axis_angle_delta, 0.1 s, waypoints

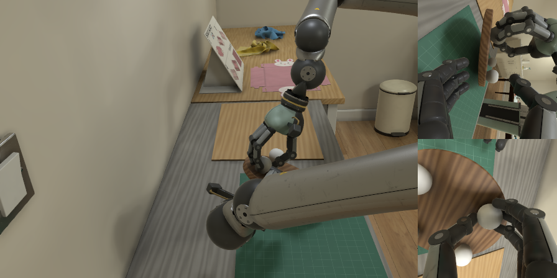R 579 -28 125, 41 18 -90, 89 16 44, 34, tips 0 -23 144, 23 16 145, 0 29 147, -23 16 144. L 576 96 121, -29 -89 -35, -40 -22 89, 65, tips 0 46 145, 23 -37 147, 0 -37 147, -23 -37 147. Base. Camera 599 802 617, 12 -88 -45, -99 -10 -7

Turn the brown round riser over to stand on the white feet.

right position: 0.0 0.0 0.0; rotation: 0.15 -0.99 -0.08 0.1; gripper: 2.0; thumb: 0.0 2.2 -0.9; index: 0.0 -0.9 -0.3; middle: 0.0 -2.4 -0.7; ring: 0.0 -0.7 -0.3
left position: -0.6 -1.8 -1.6; rotation: -0.97 0.14 -0.19 2.9; gripper: 6.1; thumb: 0.0 0.0 -0.1; index: 0.0 0.3 0.0; middle: 0.0 0.3 0.0; ring: 0.0 0.3 0.0
base: -0.1 0.0 0.0
